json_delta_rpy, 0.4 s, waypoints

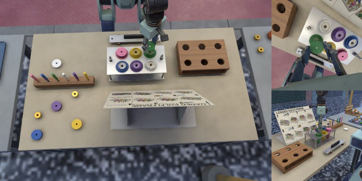R 397 110 167, -1 0 -100, 70 -72 0, 49. Base. Camera 907 18 1022, -32 2 -95, 4 100 1

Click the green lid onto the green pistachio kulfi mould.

{"arm": {"position": {"x": 15.2, "y": 14.0, "z": 6.0}, "rotation": {"roll": 0.2, "pitch": -0.3, "yaw": 1.1}, "grip": 0.29}, "base": {"forward": -0.1, "left": 0.0, "turn_left": 0.0}}
